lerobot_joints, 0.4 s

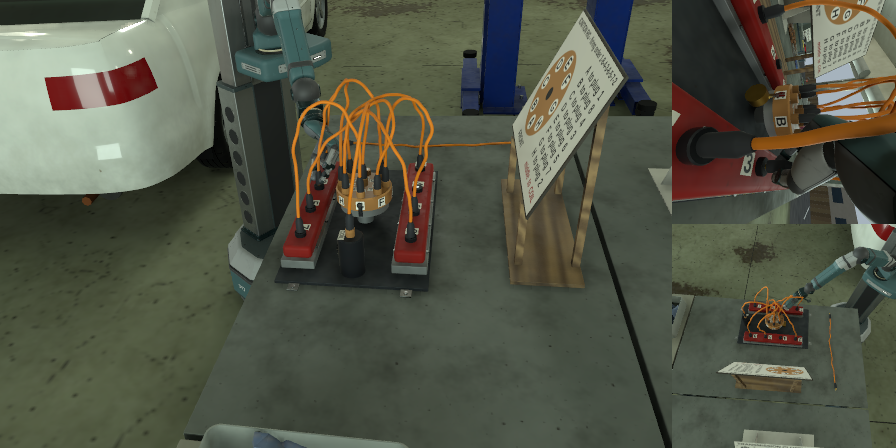R joints 28 58 73 -8 -47, 738 -384 944, 19 -61 -77, 98 13 14, 1, tips 10 35 124, 16 57 126, 7 45 63. Torso joints 664. Base. Camera 1786 -1186 1660, -65 52 -55, 66 75 -7
{"j1.pos": 28.5, "j2.pos": 57.6, "j3.pos": 72.7, "j4.pos": -8.0, "j5.pos": -47.1, "grip.pos": 1, "thumb_x.pos": 10.0, "thumb_y.pos": 34.9, "thumb_z.pos": 123.9, "index_x.pos": 15.8, "index_y.pos": 57.1, "index_z.pos": 126.2, "middle_x.pos": 6.6, "middle_y.pos": 45.1, "middle_z.pos": 62.6, "t1.pos": 664.4, "forward.pos": 0.0, "left.pos": 0.0, "turn_left.pos": 0.0}

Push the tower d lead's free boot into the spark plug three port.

{"j1.pos": 28.5, "j2.pos": 58.6, "j3.pos": 72.3, "j4.pos": -7.8, "j5.pos": -47.1, "grip.pos": 0, "thumb_x.pos": 18.3, "thumb_y.pos": 63.8, "thumb_z.pos": 111.9, "index_x.pos": 22.2, "index_y.pos": 25.3, "index_z.pos": 110.5, "middle_x.pos": 6.5, "middle_y.pos": 45.1, "middle_z.pos": 62.7, "t1.pos": 663.9, "forward.pos": 0.0, "left.pos": 0.0, "turn_left.pos": 0.0}
